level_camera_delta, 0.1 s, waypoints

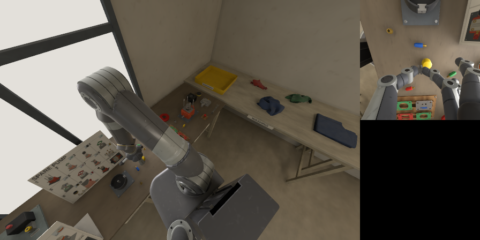R -297 872 295, -3 100 3, -73 -4 69, 6, tips 0 -16 176, 30 94 176, 0 14 178, -30 97 176. Base. Camera 1785, 0 80 60, 100 0 0

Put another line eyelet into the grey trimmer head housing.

R479487477500471500494t500510496i500500500m500483493r500500500 B500500500
